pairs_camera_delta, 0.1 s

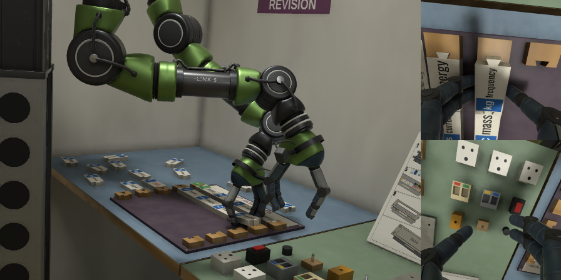R 166 131 1010, -8 98 20, -82 -18 54, 52, tips 0 -35 146, 12 34 147, -12 34 147. L 82 192 1260, -8 98 20, -82 5 -57, 40, tips 0 28 145, 12 -29 146, -12 -29 146. Base. Camera 449, 7 -98 -20

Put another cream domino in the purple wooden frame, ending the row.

R: position x=+0 y=+0 z=+0 grip=+1 thumb thumb_x=+0 thumb_y=+0 thumb_z=+0 index index_x=+0 index_y=+0 index_z=+0 middle middle_x=+0 middle_y=+1 middle_z=+0 | L: position x=+0 y=-3 z=+0 rotation rx=-2.3 ry=-0.1 rz=-1.8 grip=+3 thumb thumb_x=+0 thumb_y=+2 thumb_z=+0 index index_x=+0 index_y=-2 index_z=+0 middle middle_x=+0 middle_y=+0 middle_z=+0 | base forward=+0 left=+0 turn_left=+0.0
